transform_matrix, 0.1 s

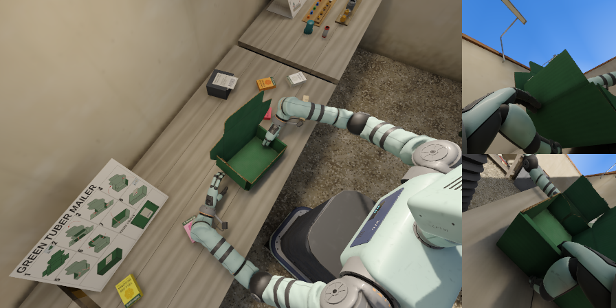R 533 -116 14, 0 6 -100, 2 100 6, 6, tips 13 33 101, 14 50 103, 4 52 103. L 541 176 89, 15 -90 -42, -48 31 -82, 62, tips 12 -2 104, 17 -77 105, 4 -77 106. Base. Camera 325 312 937, 30 -26 -92, -73 -68 -4
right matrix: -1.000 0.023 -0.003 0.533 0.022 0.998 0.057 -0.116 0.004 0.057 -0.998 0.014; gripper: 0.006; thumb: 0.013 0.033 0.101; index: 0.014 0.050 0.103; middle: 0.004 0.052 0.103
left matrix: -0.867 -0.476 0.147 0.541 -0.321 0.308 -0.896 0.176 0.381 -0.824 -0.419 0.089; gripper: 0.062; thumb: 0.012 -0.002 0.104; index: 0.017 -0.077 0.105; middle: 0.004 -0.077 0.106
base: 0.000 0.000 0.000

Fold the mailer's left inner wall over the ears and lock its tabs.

right matrix: -1.000 0.023 -0.003 0.533 0.022 0.998 0.054 -0.116 0.004 0.054 -0.999 0.013; gripper: 0.000; thumb: 0.014 0.041 0.098; index: 0.014 0.047 0.103
left matrix: -0.907 -0.417 0.061 0.541 -0.285 0.501 -0.817 0.142 0.310 -0.759 -0.573 0.090; index: 0.018 -0.076 0.105
